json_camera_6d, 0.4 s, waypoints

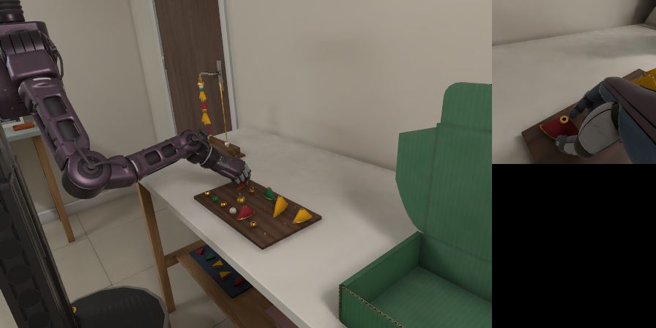R -15 38 1020, 28 54 80, 93 7 -37, 15, tips 13 20 105, 13 59 105, 5 37 62, -8 34 56, -18 33 50. Base. Camera 458, -9 -92 -38
{"arm": {"position": [-0.015, 0.038, 1.020], "rotation": [0.251, -0.842, 0.478, 0.926, 0.065, -0.372], "gripper": 0.015, "thumb": [0.013, 0.020, 0.105], "index": [0.013, 0.059, 0.105], "middle": [0.005, 0.037, 0.062], "ring": [-0.008, 0.034, 0.056], "little": [-0.018, 0.033, 0.050]}, "base": [0.000, 0.000, 0.000]}

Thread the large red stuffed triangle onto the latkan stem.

{"arm": {"position": [-0.014, 0.041, 1.022], "rotation": [0.251, -0.842, 0.478, 0.926, 0.065, -0.372], "gripper": 0.008, "thumb": [0.013, 0.026, 0.105], "index": [0.013, 0.054, 0.105], "middle": [0.005, 0.037, 0.062], "ring": [-0.008, 0.034, 0.056], "little": [-0.018, 0.033, 0.050]}, "base": [0.000, 0.000, 0.000]}
